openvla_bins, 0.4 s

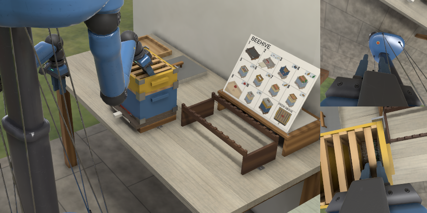R -44 -146 2265, 39 59 70, 57 45 -69, 20. L -437 -75 2210, -1 83 55, 76 37 -54, 32. Base. Camera 1381, 1 -84 -54

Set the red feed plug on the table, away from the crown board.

128 122 124 128 128 128 92 128 128 128 128 128 128 86 128 128 128
